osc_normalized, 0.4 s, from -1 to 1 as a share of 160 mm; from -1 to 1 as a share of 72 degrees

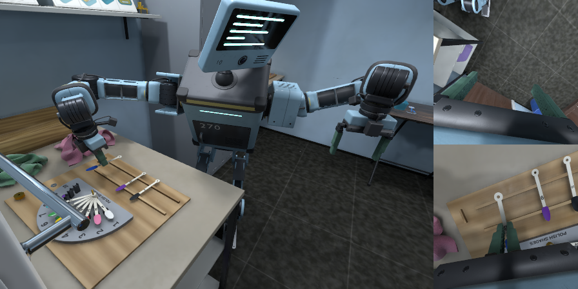R 439 -375 79, -18 10 -98, 50 87 0, 7. L 391 436 231, 0 0 -100, 0 100 0, 110. Base. Camera 1006 107 548, -86 -12 -50, -17 98 7

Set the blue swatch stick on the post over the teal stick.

[0.616, -0.058, 0.020, 0.001, 0.001, -0.356, 1.00, 0.000, 0.000, 0.000, 0.000, 0.000, 0.000, -1.00, 0.000, 0.000, 0.000]
